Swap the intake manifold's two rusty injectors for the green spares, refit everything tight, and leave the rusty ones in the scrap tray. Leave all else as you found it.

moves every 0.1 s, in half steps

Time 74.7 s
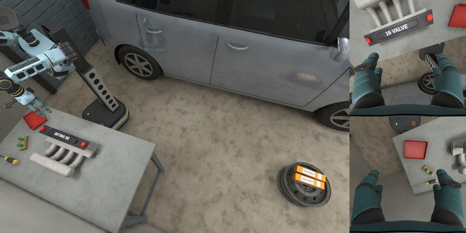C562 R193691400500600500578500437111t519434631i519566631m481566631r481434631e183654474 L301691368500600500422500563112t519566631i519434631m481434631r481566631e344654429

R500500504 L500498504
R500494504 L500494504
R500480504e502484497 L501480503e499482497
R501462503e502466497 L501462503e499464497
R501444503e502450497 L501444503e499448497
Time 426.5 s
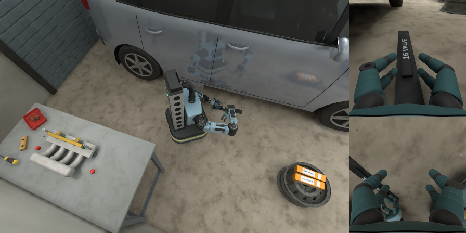C562 R617946476500600500423500436079t518453631i519548631m481547631r481451631e604866405 L610976535588536468466500406042t518529631i519471631m481471631r481529631e501915573

R499510487500478500500t500512488i500488488m500487487r500511490 L498462492508510517500
R499514487500474500500t500517482i500483482m500483482r500515485 L497466489509512520500
R498516485500470500500t500514484i500485484m500486485r500516483 L497472489511514524500
R498518485500468500500t500510489i500489488m500490489r500513487 L497478486513514525500
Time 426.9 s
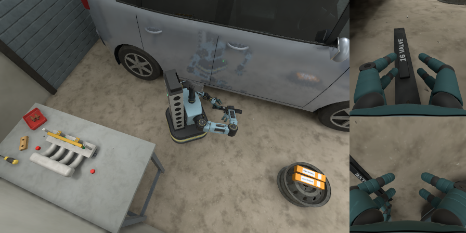C562 R617948474500600500434499425042t519471613i519530614m481529614r481469616e604867404 L609971534580548465459501409042t518529631i519471631m481471631r481529631e498914574

R497518482501464498500t500509494i500491493m500491494r500509491 L497480486513514525500
R497518482501462498500t500509497i500492496m500491497r500508495 L496484488512514526500
R497518479500462500500t500510499i500490498m500490498r500508497 L496484488515514526500
R496520481500462500500t500505500i500494499m500494499r500509499 L494486487516514527500
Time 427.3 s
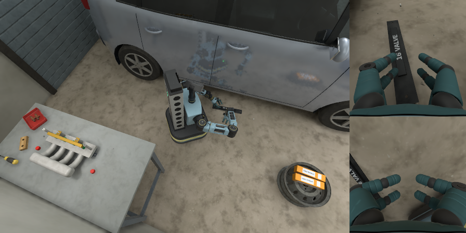C562 R616951471500600500451500413021t519482609i519520609m481519610r481479610e603868402 L608968531569562463452501412042t518529631i519471631m481471631r481529631e500913575

R497520482500462500500t500504500i500495499m500495499r500506499 L495486485516516527500
R497520482500462500500t500501500i500498500m500499500 L497484486516516527500
R498518480500462500500t500504498i500495497m500495497r500504497 L497486486516516527500
R498518480500462500500t500501500i500499500m500499500r500501500 L498486485517514525500
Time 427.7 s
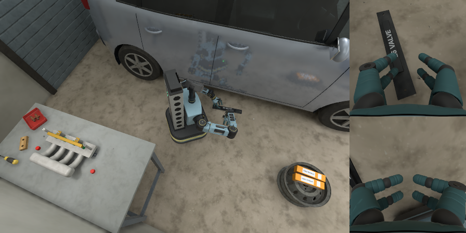C562 R616955468500600500472500404014t519485608i519515608m481515608r481484608e603869400 L607967529555575464444501417042t518529631i519471631m481471631r481529631e506911577

R498520480500462500500t500503498i500495497m500495497r500505497 L498484485517514525500
R496520481500462500500t500499501i500500501m500500501r500500501 L498484485520516524500
R496520481500464500500r500500501 L497486486520516524500
R496518481501462498500 L495486485520516524500
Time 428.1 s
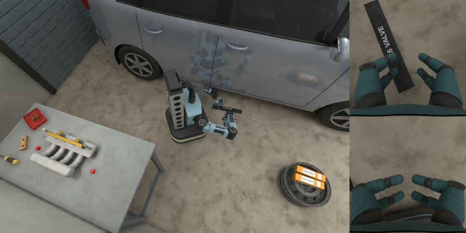C562 R616958464500600500494500400013t519485609i519515608m481514608r481485608e602870398 L607965527540586468437501422042t518529631i519471631m481471631r481529631e514911576

R497520482500462500500m500501501 L495486485520516524500
R498520480500462500500e498496492 L496486483523516524500
R498518480500464500500e499496494 L496486483523516524500
R497518482500464500500e496502491 L497486482524516522500
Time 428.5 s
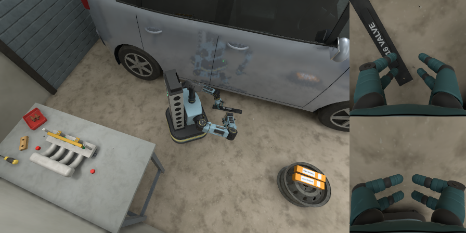C562 R615962461500600500516500401014t519485609i519515609m481515609r481485609e602870396 L605963524525594476430501429042t518529631i519471631m481471631r481529631e523911574

R496516483500466500500e496504491 L496486483524516522500
R498516485500470500500 L496486483524516522500
R499514487500474500500 L496486483524516522500
R499510487500476500500 L496486483525516520500
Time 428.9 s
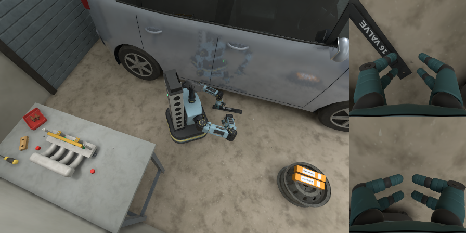C562 R615965459500600500533500406014t519485609i519515609m481515609r481485609e601870395 L605961521511599488423500436042t518529631i519471631m481471631r481529631e533910570

R499508490500480500500 L498488485523514519500
R498506492501484498500 L497490486519512514500
R499506494501488498500 L497492489514508511500
R499504494500492500500 L497494493509506508500
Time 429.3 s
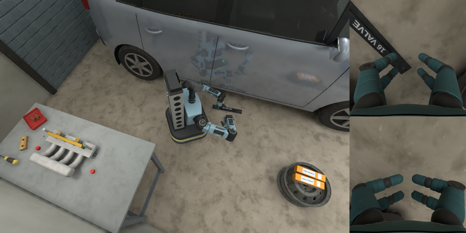C562 R615966457500600500542500409014t519485609i519515609m481515609r481485609e601871394 L604959519502600498419500441042t518529631i519471631m481471631r481529631e541908565

R499502497
L499498497503502502500
hold
hold
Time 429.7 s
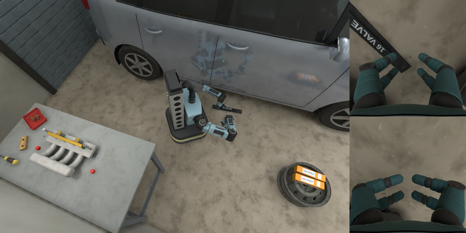C562 R615966457500600500543500410014t519485609i519515609m481515609r481485609e601871394 L604959519500600500419500442042t518529631i519471631m481471631r481529631e542908564

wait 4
L500500500
hold
hold
B501498502
B503493506
B507486513
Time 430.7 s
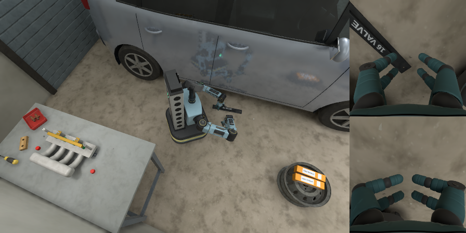C562 R616966457500600500543500410014t519485609i519515609m481515609r481485609e602871393 L604959519500600500419500441042t518529631i519471631m481471631r481529631e543908563

B512479521
B516472528
B520466534
B523460540
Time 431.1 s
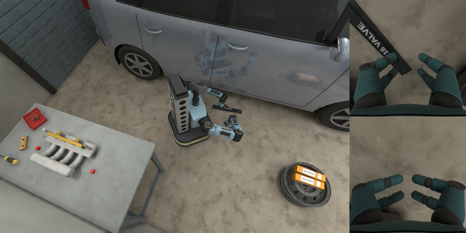C562 R626966457500600500550500414014t519485609i519515609m481515609r481485609e617871392 L609959518500600500424500435042t518529631i519471631m481471631r481529631e544908557

B527454546
B530450550
B532446554
B534444557
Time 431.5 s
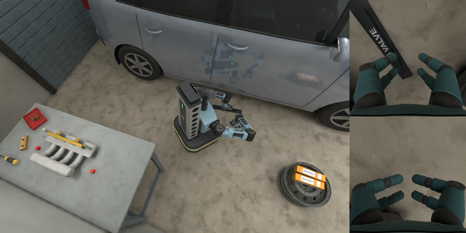C562 R644966458500600500563500422014t519485609i519515609m481515609r481485609e646871393 L619959516500600500435500424042t518529631i519471631m481471631r481529631e549908545

B535442559
B536440560
B536439561
B537440561
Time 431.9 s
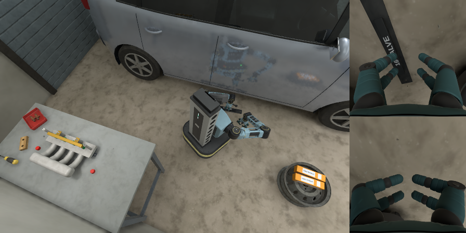C562 R667966464500600500576500435014t519485609i519515609m481515609r481485609e680871400 L631959516500600500449500414042t518529631i519471631m481471631r481529631e557908532

B536441560
B534443557
B532446554
B530450551
